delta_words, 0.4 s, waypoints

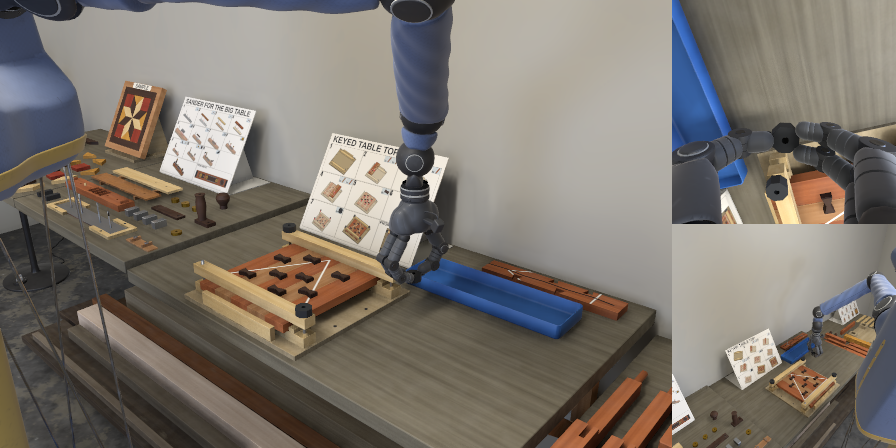R 155 619 1231, 1 100 0, -88 1 -47, 23, tips 0 -24 158, 15 22 160, -15 22 161. Base. Camera 724, -1 37 93, 100 2 0

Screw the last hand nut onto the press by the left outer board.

R left 102 up 30 away 28 ccw 40 tipleft 1 close 15t500514493i500486493m500486493 B500500500
